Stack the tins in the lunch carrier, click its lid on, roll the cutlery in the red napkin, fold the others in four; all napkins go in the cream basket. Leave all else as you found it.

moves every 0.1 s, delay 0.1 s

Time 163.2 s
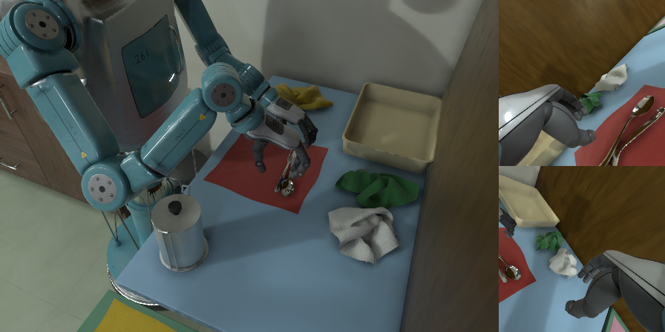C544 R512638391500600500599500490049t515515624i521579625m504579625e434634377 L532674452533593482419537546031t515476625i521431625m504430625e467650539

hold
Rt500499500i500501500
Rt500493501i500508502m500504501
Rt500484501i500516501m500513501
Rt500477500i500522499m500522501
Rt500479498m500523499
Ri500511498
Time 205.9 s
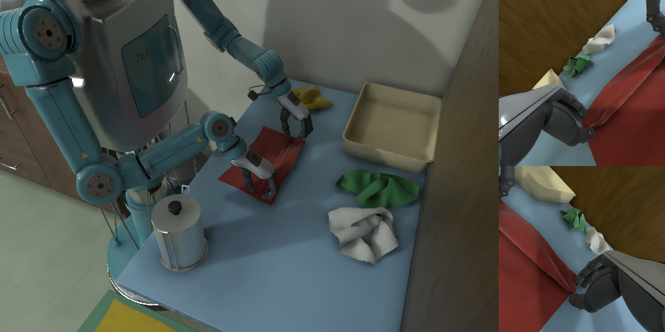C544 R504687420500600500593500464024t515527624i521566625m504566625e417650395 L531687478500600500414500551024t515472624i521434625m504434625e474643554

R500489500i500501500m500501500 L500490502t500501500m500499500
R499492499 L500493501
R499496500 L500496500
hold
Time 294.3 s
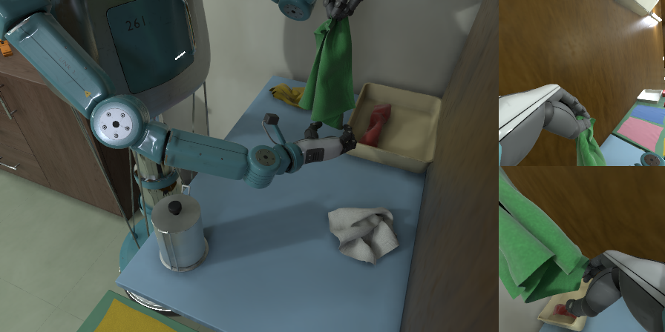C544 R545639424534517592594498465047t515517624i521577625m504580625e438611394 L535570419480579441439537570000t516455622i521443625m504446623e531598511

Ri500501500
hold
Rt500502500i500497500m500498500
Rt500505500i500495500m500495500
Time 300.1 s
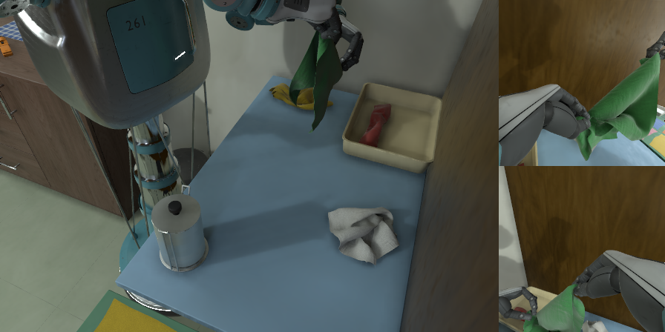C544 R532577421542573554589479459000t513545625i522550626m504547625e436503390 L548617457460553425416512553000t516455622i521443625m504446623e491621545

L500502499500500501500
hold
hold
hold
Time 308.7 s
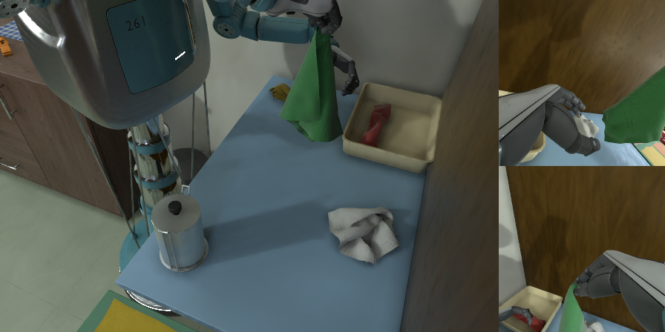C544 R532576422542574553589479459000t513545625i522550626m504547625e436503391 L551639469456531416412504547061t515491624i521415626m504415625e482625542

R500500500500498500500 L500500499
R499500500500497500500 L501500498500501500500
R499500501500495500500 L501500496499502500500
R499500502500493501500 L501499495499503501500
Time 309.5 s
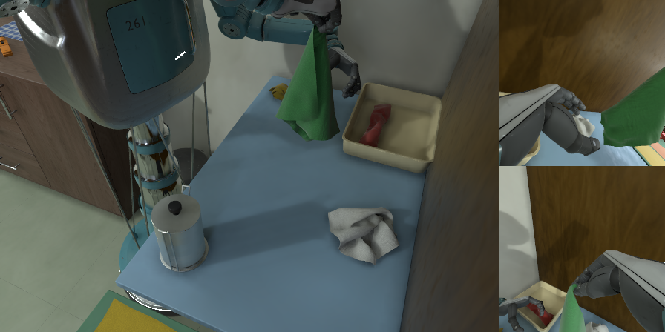C544 R531576423532574559595480475000t513545625i522550626m504547625e434510379 L551638466449529419416504554060t515491624i521416626m504416625e487625540

R499500502500489501500 L503498494499504500500t500499500i500501500m500501500
R498500502500489500500 L502499493500504501500t501495500i500502500
R498500502500489500500e500534477 L502499493500504501500t500498500m500502500
R499500501500489500500 L502499493499504501500t500496500
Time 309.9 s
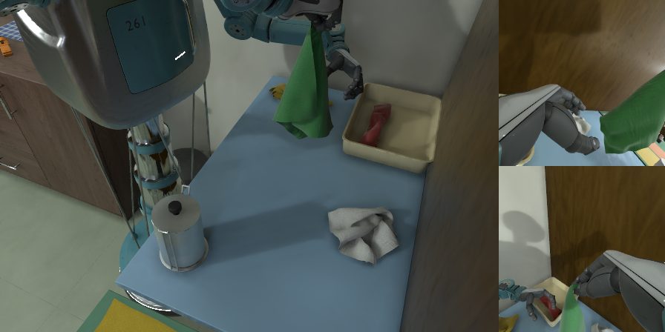C544 R530576424521575563598480491000t513546625i522550626m504547626e434520368 L552638463444527422419503559057t515488624i521417626m504416625e491624538

R499500501500489501500 L502499493499505501500t500501500m500501500
R498500502500489501500 L502499493500505501500m500501500
R498500502500489500500 L502499494500504501500t500501500
R498500502501489500500 L502498494499504501500i500501500m500501500
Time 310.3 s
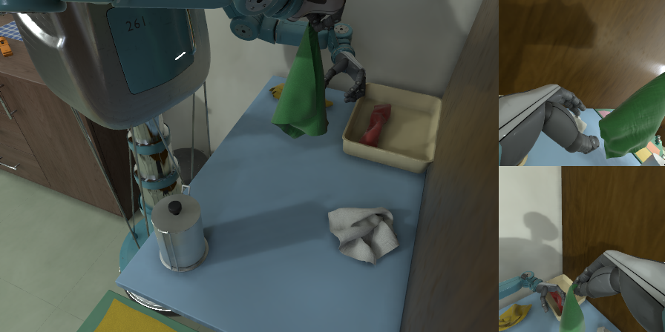C544 R528576425510575565598481507000t513546624i522550626m504547626e435534362 L553637460439526426423503564055t515488624i521418626m504418625e496623535

R498500502501489501500 L502498493499504500500t500499500i500502500m500501500
R498500503500489501500 L502499493499504500500t500496500m500502500
R499500503500489500500 L502499493500504501500t500498500i500502500
R499499503500490500500 L502499493500504501500t500495500i500503500m500502500
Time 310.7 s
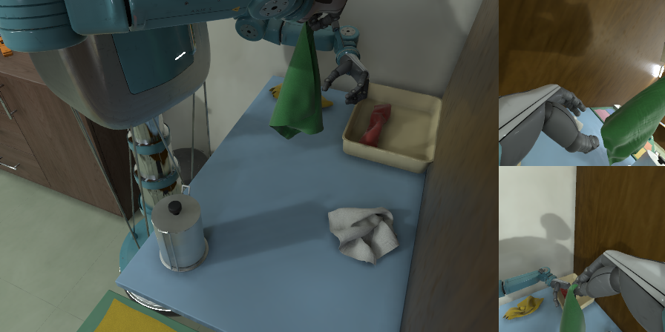C544 R527576425498575566596482523000t513546624i522550626m504548626e438544361 L553636458434524429427503569052t515486624i521419626m504419625e500622532

R498500503500490501500t505526488 L502499493499505501500t500501500i500501500m500501500
R498500503500489501500 L502499493499505501500t500501500
R499500503500489501500 L503499493500504501500t500501500i500500499m500501500
R499500503500489500500e511510510 L502499493500504501500
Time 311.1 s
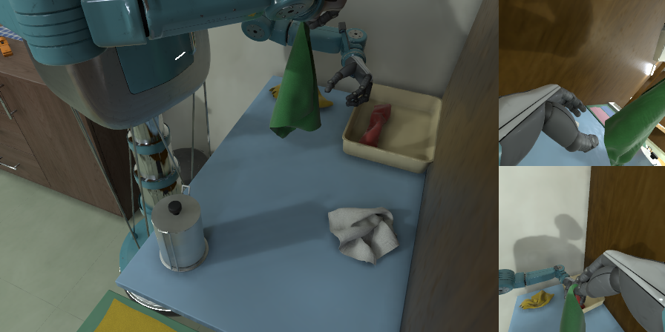C544 R526576427486575565590483539000t513546624i522550626m504548626e443550365 L554636455428523434433502574050t515486624i521421626m504421625e506620527

R498500503500489500500e512512511 L502499493499504501500
R498500502499490501500 L502499493499504501500t500496500i500503500m500501500
R499501502499491501500 L502499494500504500500t500499500i500501501
R499499502500493500500 L501499495500503500500t500496500i500502501m500502500
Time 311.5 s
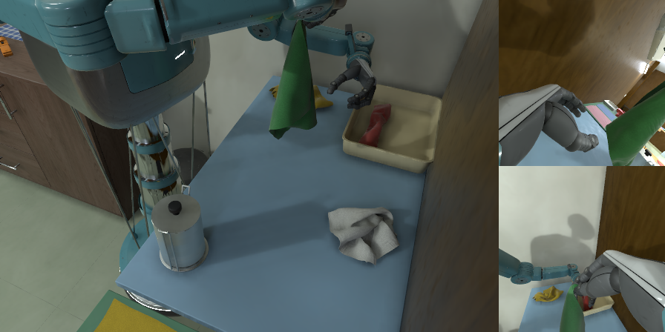C544 R525576427476575561583484553000t513546624i522550626m504548626e448553370 L555635452424521438437502578046t515484624i521423625m504422625e510618523

R499500502500494500500 L501500496500502500500t500501500i500499500m500501500
R499500501500496500500
R500500501500498500500 L500500499500501500500t500501500m500499500
R500500500500499500500 L500500499
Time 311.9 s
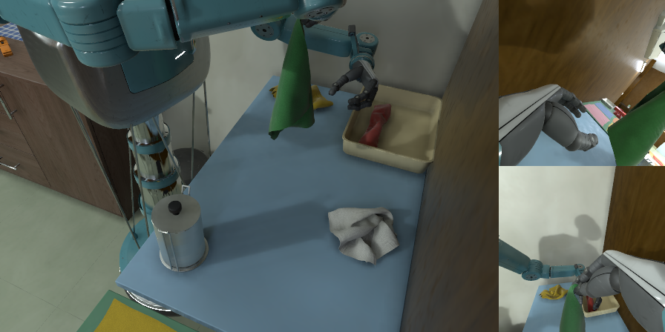C544 R524576428472575560580484558000t513546624i522550626m504548626e450553372 L555635451423521440439502579047t515484624i521422625m504423625e512617522

R500500500
hold
hold
hold
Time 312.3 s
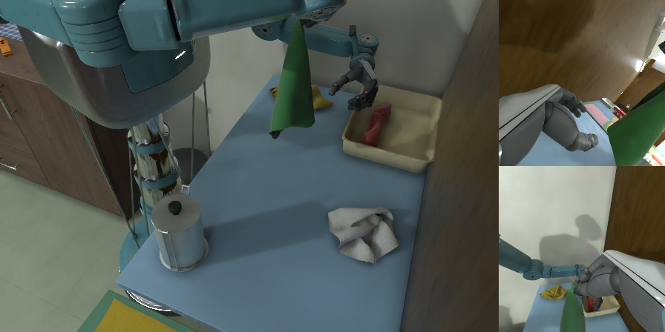C544 R524576428472575560580484558000t513546624i522550626m504548626e450553372 L555635451423521440439502579047t515484624i521422625m504422625e512617521

hold
hold
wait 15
L499497499
L497493497t500499500i500502500m500501500
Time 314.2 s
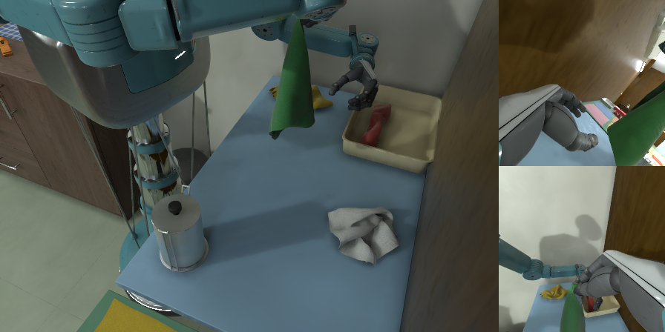C544 R524576428472575560580484558000t513546624i522550626m504548626e450553372 L555635451423521440439502579047t515484624i521422625m504422625e512617521

L494487494499500501500t500496500m500502500
L492482491t500498500
L490478489500499501500t500496500i500502500
L489475487500499501500t501490498i500507499m500504499
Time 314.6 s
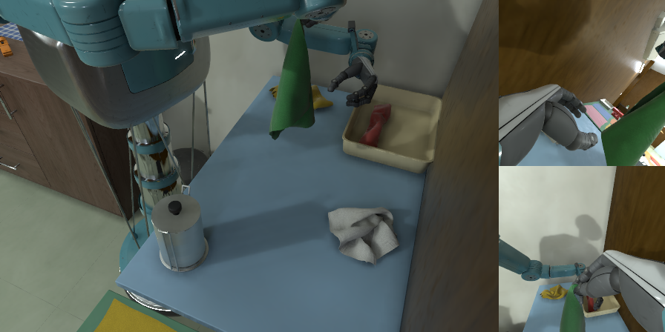C544 R524576428472575560580484558000t513546624i522550626m504548626e450553372 L553630448422520440439502579043t515482624i521424625m504424625e510618522

L488473486499499501500t500499500i500501500m500501500
L488473486499499502500t500493499i500504500m500504500
L488474487t499503501i500499501m500501501
L488475487t500498500i500502500m500501500
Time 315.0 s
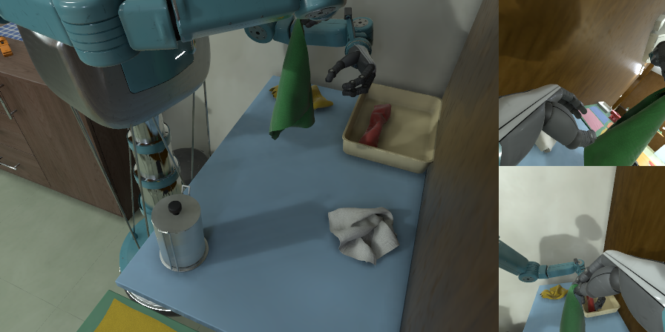C544 R524576428472575560580484558000t513546624i522550626m504548626e450553372 L548619442423518439438501578036t516477624i521427625m504426625e507620523

L487477486499500501500t500503501i500500501m500501500
L487479486i500501500
L488483486
L488486487t500501500
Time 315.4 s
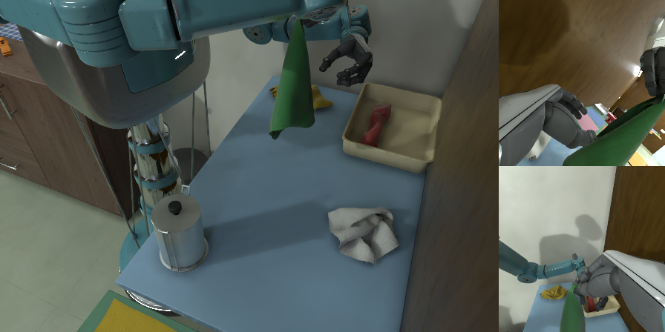C544 R524576428472575560580484558000t513546624i522550626m504548626e450553372 L543609436423517439438501578035t515478624i521428626m504428625e506620523

L488489487
L489491487
L490493488
L491495489
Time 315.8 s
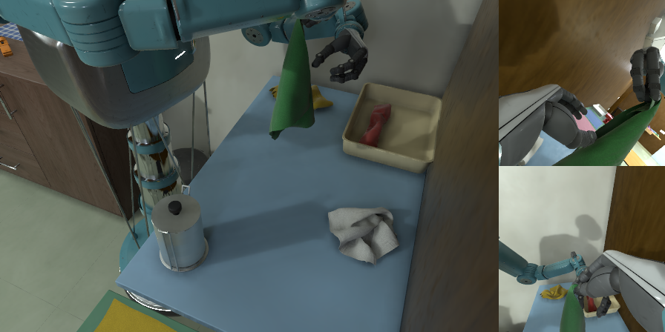C544 R524576428472575560580484558000t513546624i522550626m504548626e450553372 L537603430423517439438501578035t515479625i521429625m504428625e505621520

L492498490
L494500491
L494501492
L495501494
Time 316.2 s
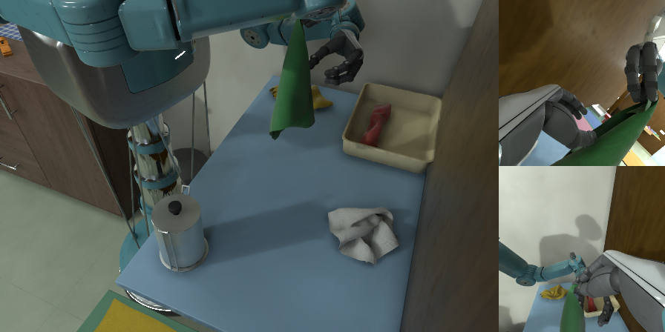C544 R524576428472575560580484558000t513546624i522550626m504548626e450553372 L534603426423517439438501578035t515479625i521429625m504428625e505622518

L497501496
L498501497
hold
hold
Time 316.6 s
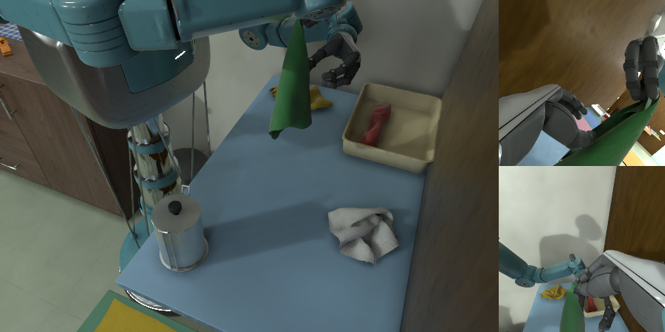C544 R524576428472575560580484558000t513546624i522550626m504548626e450553372 L533603424423517439438501578035t515479625i521429625m504428625e504622518

hold
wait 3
L499500499
L498501497
L497501494
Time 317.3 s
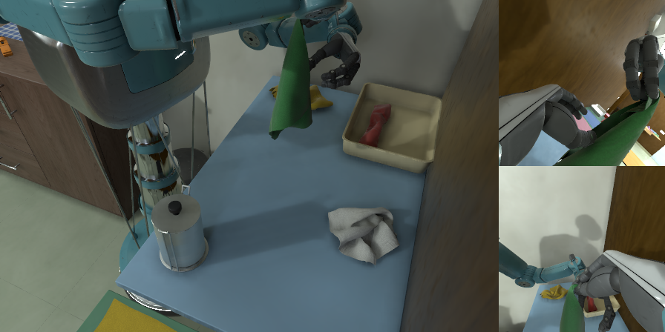C544 R524576428472575560580484558000t513546624i522550626m504548626e450553372 L532603424423517439438501578035t515479625i521429625m504428625e504622517

L496501493
L496501493
L496501493500499500500
L496501493
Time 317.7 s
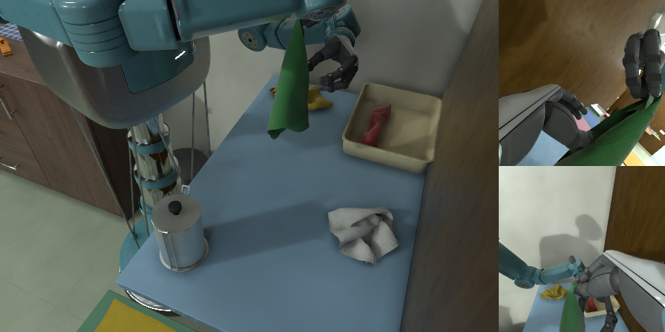C544 R524576428472575560580484558000t513546624i522550626m504548626e450553372 L531603421423517439438501578035t515479625i521429625m504428625e503623516

L496502493
L497504495
L499506497
L501508498
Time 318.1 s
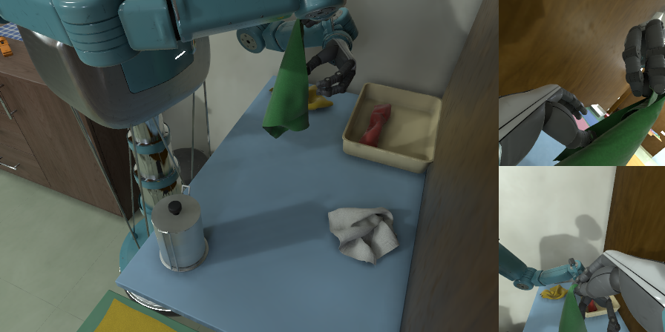C544 R524576428472575560580484558000t513546624i522550626m504548626e450553372 L529604419423517438437501578035t515479625i521429625m504428625e503623515

L501508499
L501508499
L502509499
L502509500
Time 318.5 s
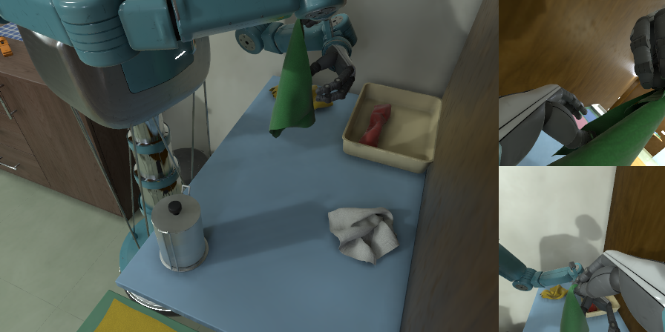C544 R524576428472575560580484558000t513546624i522550626m504548626e450553372 L530608418423517438437501578035t515479625i521429625m504428625e502624514

L501508500
L502508500
L502508500
L503508500
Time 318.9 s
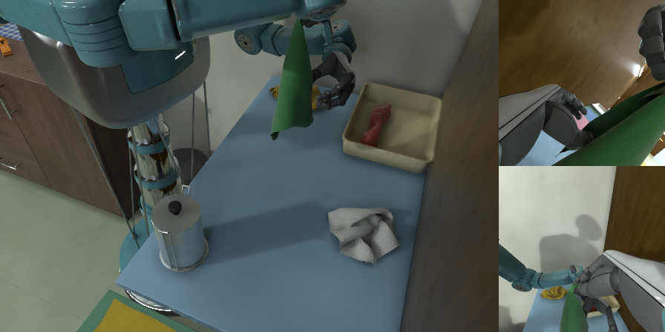C544 R524576428472575560580484558000t513546624i522550626m504548626e450553372 L530612418423517438437501578035t515479625i521429625m504428625e501624514

L503508500
L503508500
L502509500
L502508500
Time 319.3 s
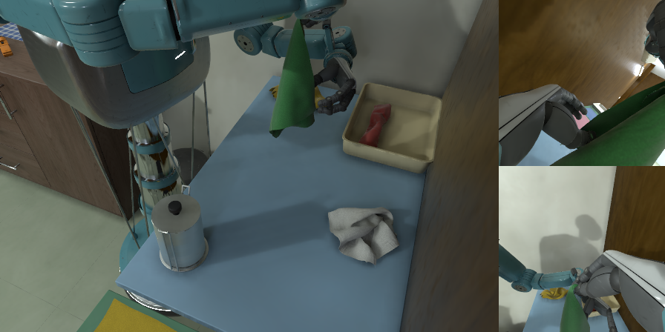C544 R524576428472575560580484558000t513546624i522550626m504548626e450553372 L531615418423517438437501578035t515479625i521429625m504428625e501624513

L503508500
L502506500
L501504500
L501503500
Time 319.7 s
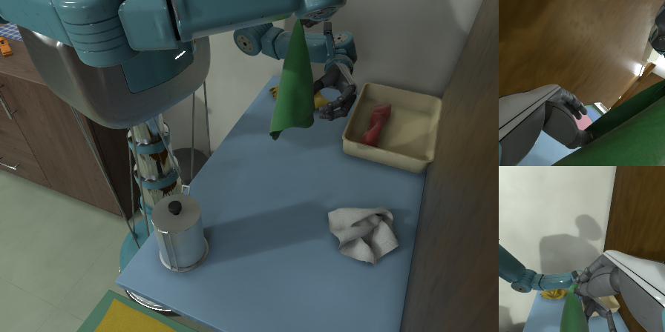C544 R524576428472575560580484558000t513546624i522550626m504548626e450553372 L532618418423517438437501578035t515479625i521429625m504428625e500624513

hold
hold
hold
hold
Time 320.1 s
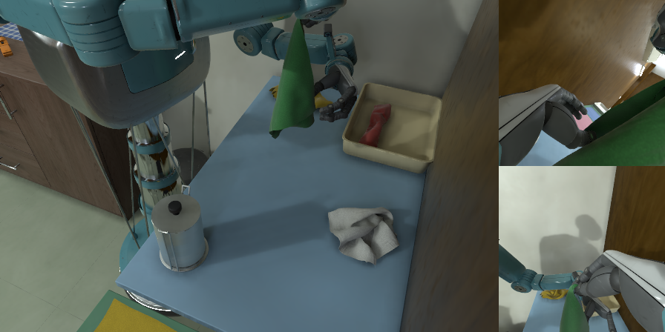C544 R524576428472575560580484558000t513546624i522550626m504548626e450553372 L533619418423517438437501578035t515479625i521429625m504428625e500624513

hold
hold
hold
hold
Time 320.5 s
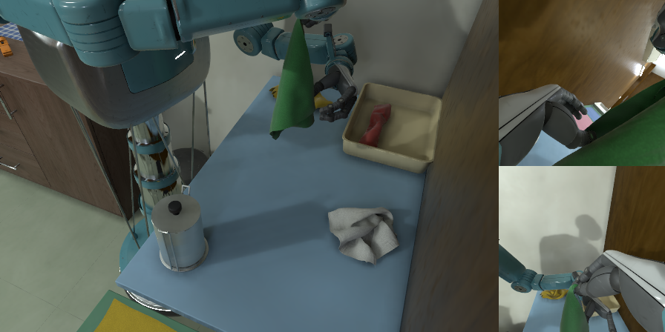C544 R524576428472575560580484558000t513546624i522550626m504548626e450553372 L533619418423517438437501578035t515479625i521429625m504428625e500624513

hold
hold
hold
hold
hold
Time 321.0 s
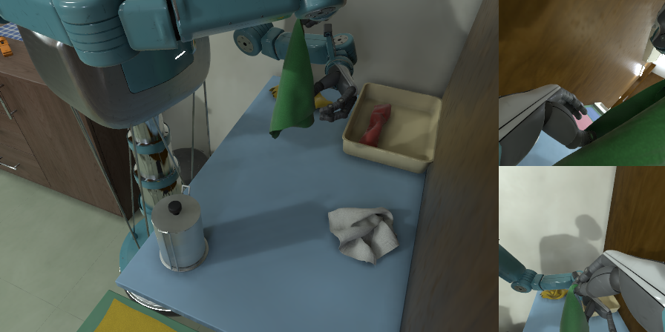C544 R524576428472575560580484558000t513546624i522550626m504548626e450553372 L533619418423517438437501578035t515479625i521429625m504428625e500624513

Lt500499500
L500501500
L500503500t500495499i500503499m500502499
L500504501t500498500i500502500m500502500
L501504501501500500500t500496500i500503500
L501504501t501491498i500506499m500503499
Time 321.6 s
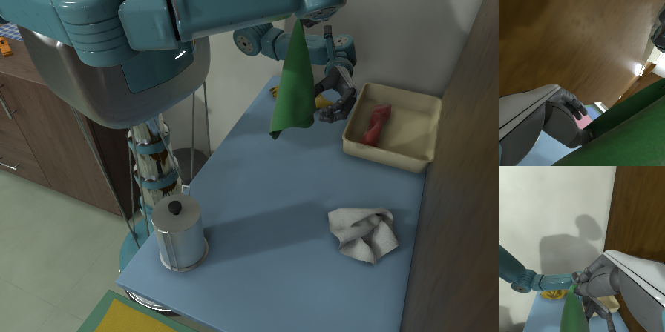C544 R524576428472575560580484558000t513546624i522550626m504548626e450553372 L533620418423517438437501578030t515475624i521431625m504430625e500624513

L500504501t499500500i500499500m499500500
L500503501t500494499i500504500m500503500
L499502502t499502501i500500501m500501501
L499501503t500498500i500504500m500507500
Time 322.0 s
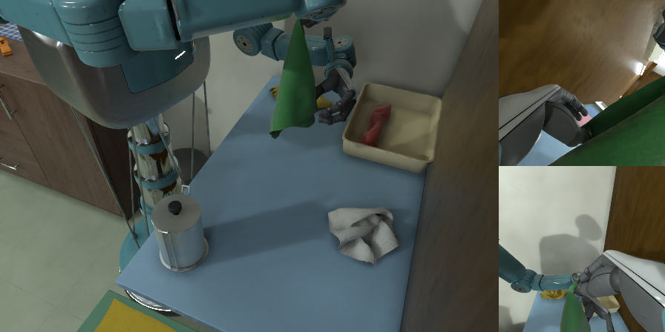C544 R524576428472575560580484558000t513546624i522550626m504548626e450553372 L533622419423517438437500578022t515470624i521434625m504432625e500624513

L498500503t500498501i500504500m500505500
L498500503i500505500m500505500
L498500503t500497500i500504500m500505500
L498500503t500495500i500505500m500505500
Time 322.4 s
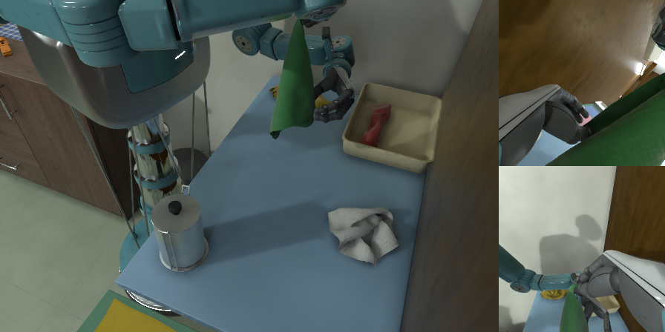C544 R524576428472575560580484558000t513546624i522550626m504548626e450553372 L532622420423517438437500578015t515469625i521439625m504438625e499625514

L498500503i500505500m500505500
L498500502t500496500i500505500m500505500
L499500501t500495500i500505500m500505500
Li500505500m500505500
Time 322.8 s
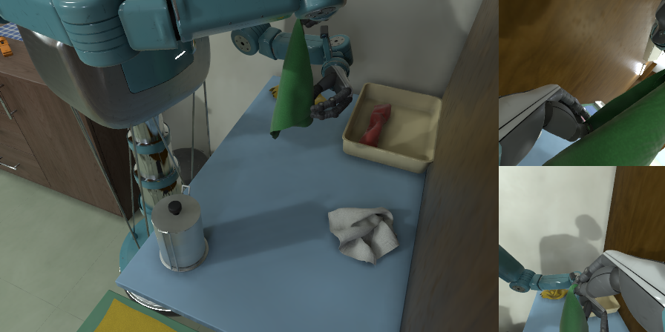C544 R524576428472575560580484558000t513546624i522550626m504548626e450553372 L531622421423517438437500578006t515464624i521444625m504444625e499625515

Lt500495500i500505500m500505500
Lt500495500i500506500m500505500
Lt500495500i500506499m500505500
Lt500493499m500505499
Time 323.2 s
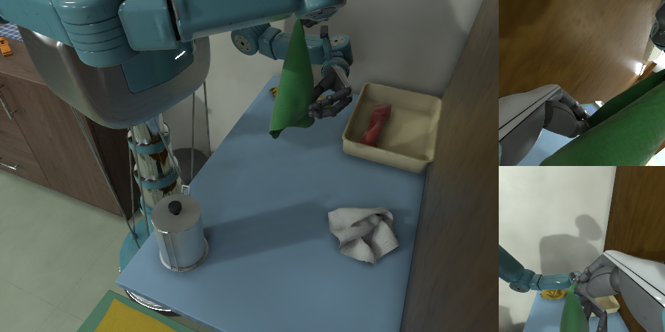C544 R524576428472575560580484558000t513546624i522550626m504548626e450553372 L531622421423517438437500578000t515461625i522448626m504449626e499625515

Lm500502499
Lt501484494i498511496m501505497
Lt502474489i497518492m501508495
Lt503470486i497521490m501510494
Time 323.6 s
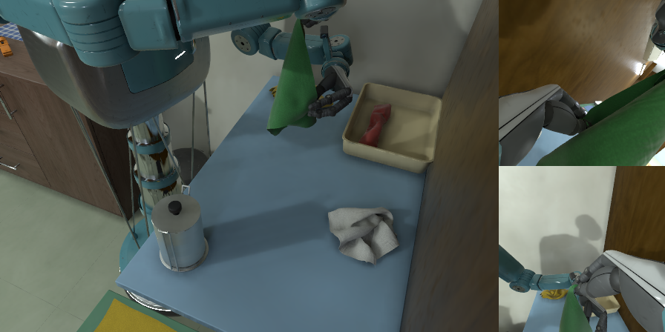C544 R524576428472575560580484558000t513546624i522550626m504548626e450553372 L531622421423517438437500578000t515461626i522449626m504451626e499625515

Lm501509495
hold
hold
hold
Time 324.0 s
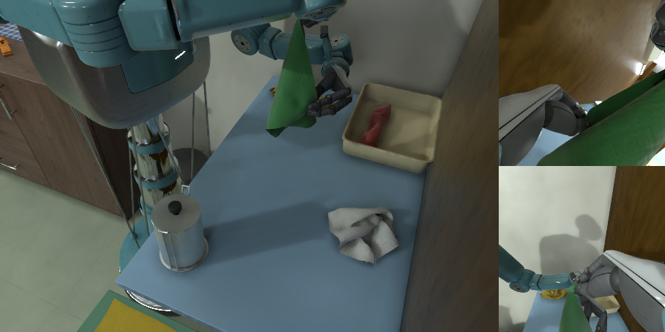C544 R524576428472575560580484558000t513546624i522550626m504548626e450553372 L531622421423517438437500578000t516460625i522449626m506452625e499625515

hold
hold
L503499502
L507498504
L511497506500501499500
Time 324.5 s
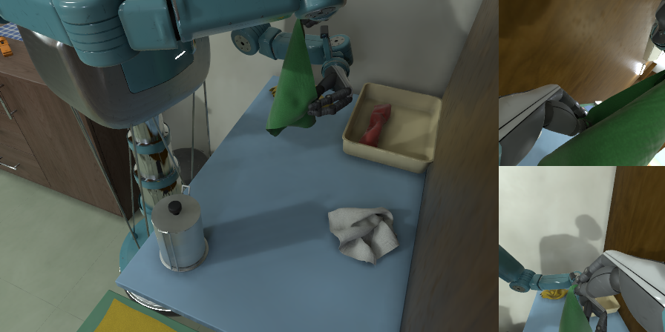C544 R524576428472575560580484558000t513546624i522550626m504548626e450553372 L532622421423517438437500578000t516460625i522449626m506452625e499625515

L513496507
L514495508499500500500
L514495508
L512496507
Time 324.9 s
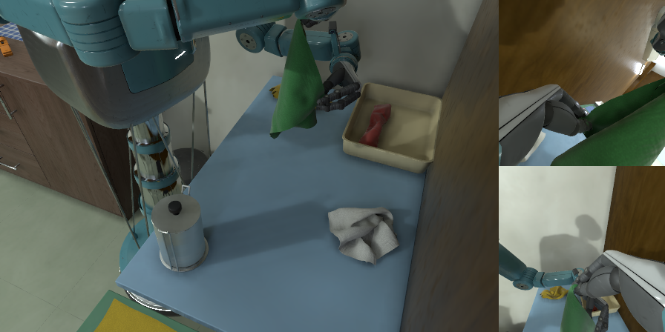C544 R524576428472575560580484558000t513546624i522550626m504548626e450553372 L537620424423518439438501578000t516460625i522449626m506452625e502623516

L508497505
L504499503
hold
L500500500
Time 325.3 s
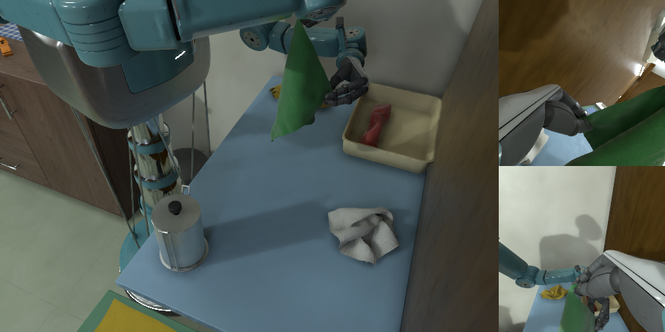C544 R524576428472575560580484558000t513546624i522550625m504548626e450553372 L541619426423518438438501578000t516460625i522449626m506452625e505622516

hold
hold
hold
hold
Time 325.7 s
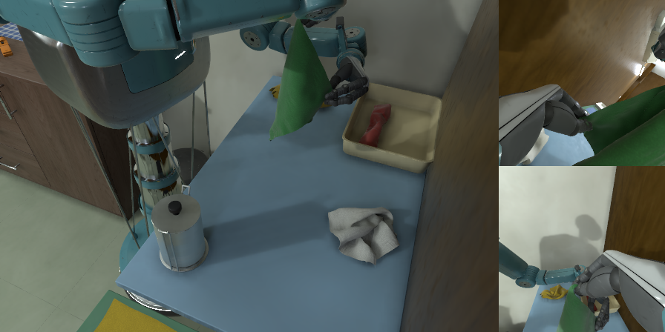C544 R524576428472575560580484558000t513546624i522550625m504548626e450553372 L541619426423518438438501578000t516460625i522449626m506452625e505622516

hold
hold
hold
hold
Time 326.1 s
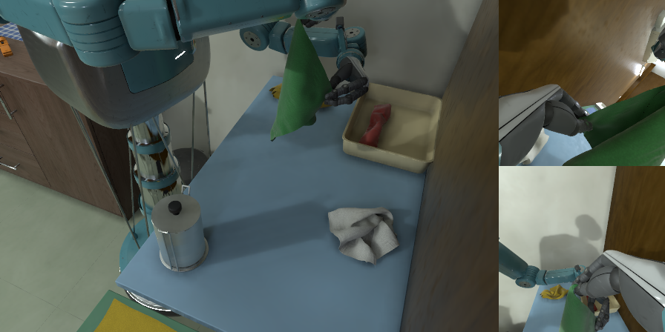C544 R524576428472575560580484558000t513546624i522550625m504548626e450553372 L541619426423517438438501578000t516460625i522449626m506452625e505622516

hold
hold
hold
hold
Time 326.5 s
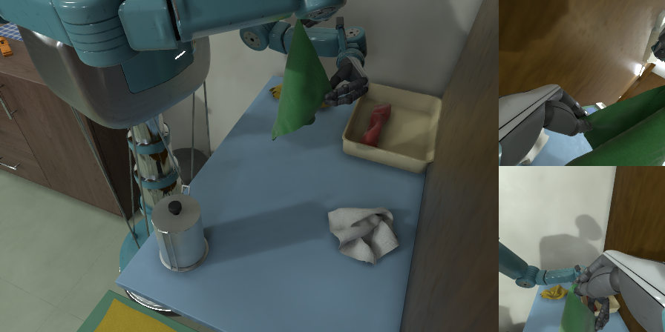C544 R524576428472575560580484558000t513546624i522550625m504548626e450553372 L541619426423517438438501578000t516460625i522449626m506452625e505622516

hold
hold
hold
hold
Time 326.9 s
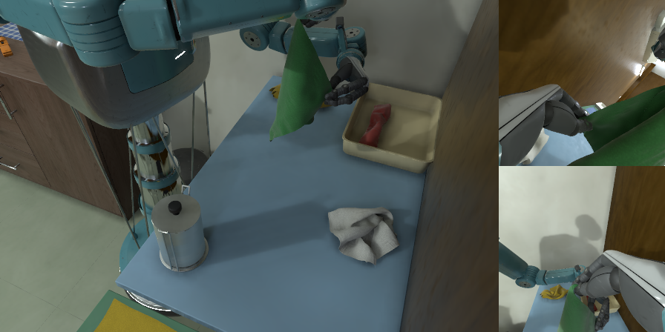C544 R524576428472575560580484558000t513546624i522550626m504548626e450553372 L541619426423517438438501578000t516460625i522449626m506452625e505622516

hold
Re502508501
Re504519503
Re503522504
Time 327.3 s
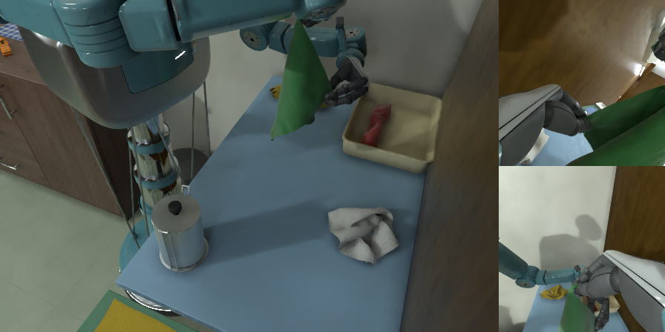C544 R524576428472575560580484558000t513546624i522550626m504548626e451557373 L541619426423517438438501578000t516460625i522449626m506452625e505622516

R500500500e504521506
Re505522509
Re505522511
Re506519512
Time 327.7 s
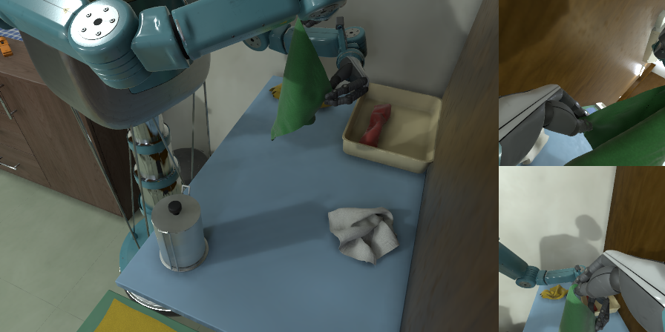C544 R524576428472575560580484558000t513546624i522550626m504548626e452564375 L541619426423518438438501578000t516460625i522449626m506452625e505622516

Re506517513
Re507516515
Re507516518
Re508514519
